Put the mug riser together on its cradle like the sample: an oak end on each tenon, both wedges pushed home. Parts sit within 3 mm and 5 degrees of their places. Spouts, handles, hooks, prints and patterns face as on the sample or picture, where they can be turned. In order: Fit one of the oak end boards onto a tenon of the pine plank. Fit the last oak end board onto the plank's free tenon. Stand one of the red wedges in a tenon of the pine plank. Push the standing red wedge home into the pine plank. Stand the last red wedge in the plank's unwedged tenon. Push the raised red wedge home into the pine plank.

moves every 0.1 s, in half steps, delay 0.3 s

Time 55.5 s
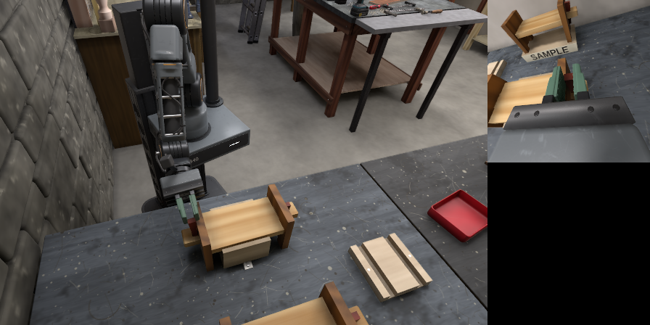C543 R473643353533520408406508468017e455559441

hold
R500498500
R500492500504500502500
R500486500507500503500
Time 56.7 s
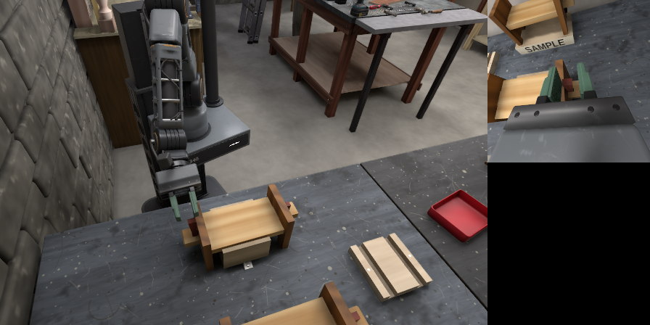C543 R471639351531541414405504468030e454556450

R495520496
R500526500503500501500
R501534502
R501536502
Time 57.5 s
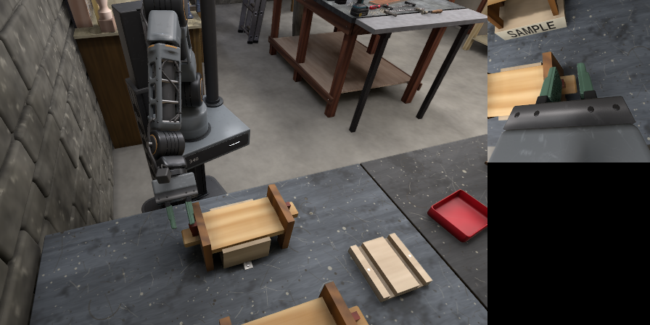C543 R469646349527555421405501468030e454557448

R501514502
hold
hold
hold
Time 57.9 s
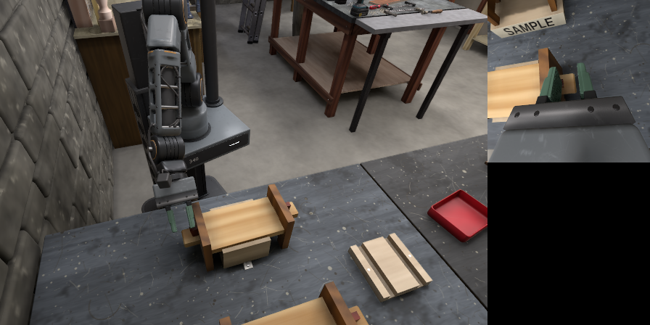C543 R468649349527555421405501468030e454558445

hold
R500498500
R500486500501500502540
R501460502
R499438506
R496426512
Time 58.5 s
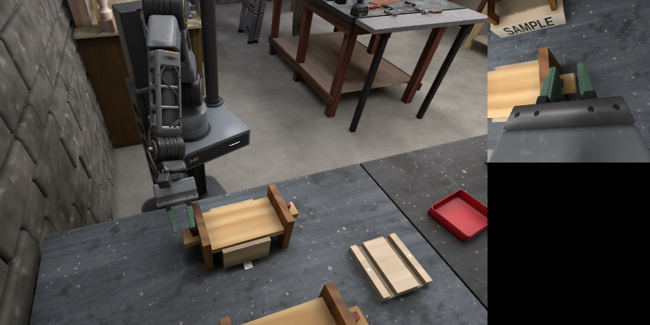C543 R469649349527555421405501468030e454558445

R495424518
R495430518
R495442515499502498500
R498460508
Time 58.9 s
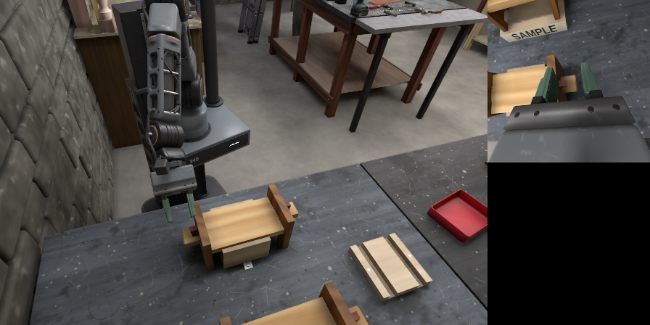C543 R468638351527556421405501468045e454555454

R500476507
R499488503
hold
hold
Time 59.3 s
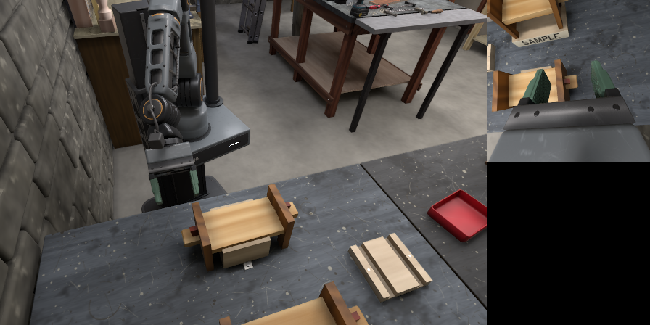C543 R468626354527556421405502469070e454552465

hold
hold
hold
hold
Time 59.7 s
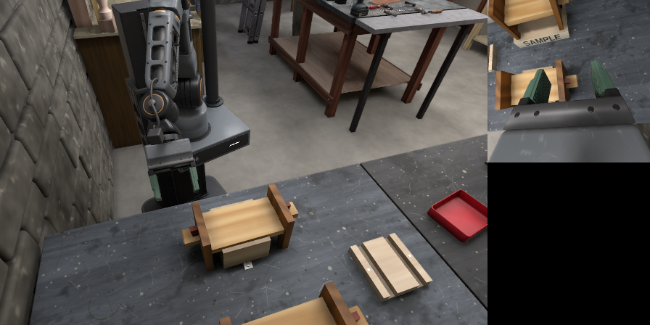C543 R468624354527556421405502469070e453552466

hold
hold
hold
hold
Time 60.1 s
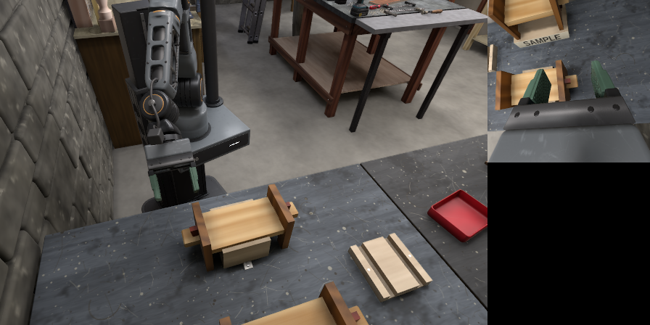C543 R468624354527556421405502469070e453552466

hold
hold
hold
hold
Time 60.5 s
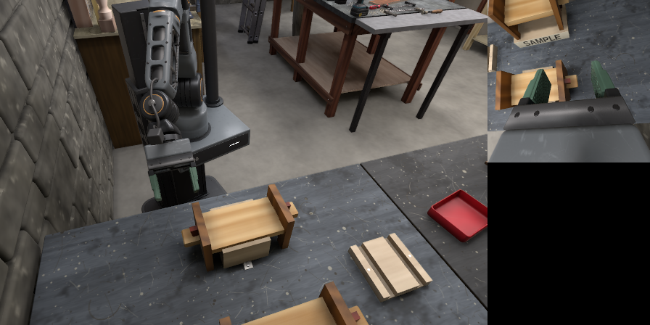C543 R468624354527556421405502469070e453552466

done
